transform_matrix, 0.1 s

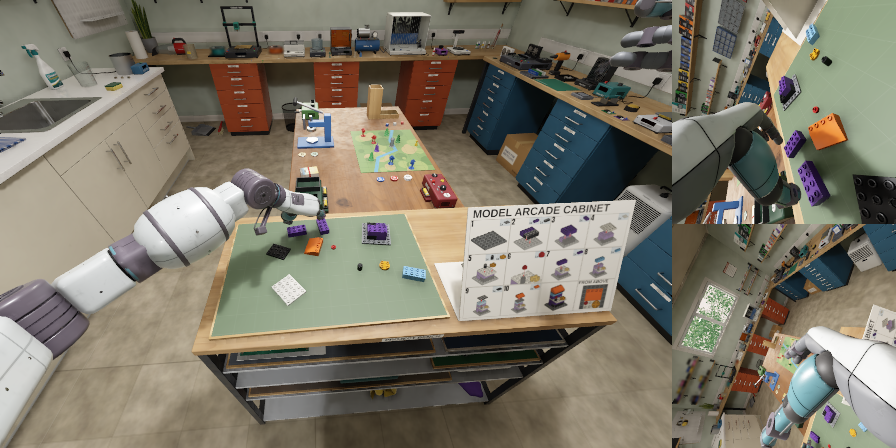R 519 -416 618, 72 69 -12, 61 -70 -38, 119, tips 21 -14 152, 30 130 154, 6 130 155. L 792 49 83, 49 4 -87, -12 99 -2, 51, tips 21 -9 153, 21 -107 154, 8 -54 93. Camera 140 -5 670, 72 -5 -69, -7 -100 0
right matrix: 0.342 0.609 0.716 0.519 -0.200 -0.697 0.688 -0.416 0.918 -0.379 -0.117 0.618; gripper: 0.119; thumb: 0.021 -0.014 0.152; index: 0.030 0.130 0.154; middle: 0.006 0.130 0.155
left matrix: -0.862 -0.120 0.493 0.792 -0.114 0.993 0.043 0.049 -0.495 -0.019 -0.869 0.083; gripper: 0.051; thumb: 0.021 -0.009 0.153; index: 0.021 -0.107 0.154; middle: 0.008 -0.054 0.093

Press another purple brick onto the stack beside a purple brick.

right matrix: 0.344 0.607 0.716 0.519 -0.200 -0.698 0.688 -0.417 0.917 -0.380 -0.118 0.617
left matrix: -0.857 -0.154 0.492 0.796 -0.139 0.988 0.068 0.072 -0.496 -0.011 -0.868 0.071
